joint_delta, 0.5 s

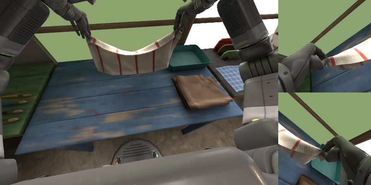R joints 88 45 -51 84 63 -84 21, 617 -290 1103, 11 1 -99, 98 14 11, 0, tips 17 46 122, 20 60 126, 4 55 124, -12 51 121, -28 53 109. L joints 95 33 -65 87 56 -88 46, 618 165 1099, 10 1 -99, -99 0 -10, 0, tips 16 -46 121, 17 -61 125, 4 -55 124, -12 -53 122, -28 -55 109. Torso joints 258. Base. Head -8 52. Camera 102 -11 1335, 55 -8 -83, -14 -99 1

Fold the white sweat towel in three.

R503495498502497496505500t504531481i499474488m501491495r500500500l500500500 L498506502502502503497500t505471482i503524490m501507497r500500500 B500566500 E499500
